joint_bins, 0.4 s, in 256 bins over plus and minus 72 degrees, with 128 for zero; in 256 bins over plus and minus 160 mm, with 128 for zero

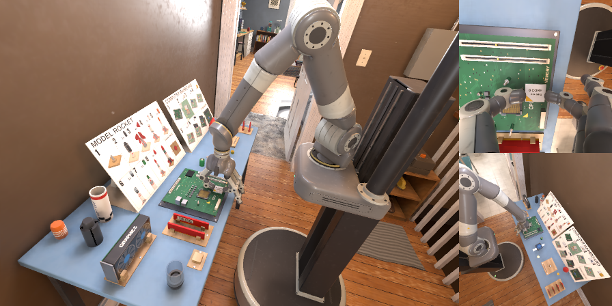R joints -41 32 -30 130 29 32 153, 438 103 34, -2 1 -100, -100 0 2, 32, tips 0 -29 158, 30 95 176, 0 26 160, -30 98 175. Torso joints 735. Base. Camera 283 764 672, 16 -82 -55, -96 -26 11

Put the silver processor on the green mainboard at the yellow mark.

130 130 130 127 129 129 126 28 128 128 128 128 128 128 128 128 128 128 128 128 128 128 128 128
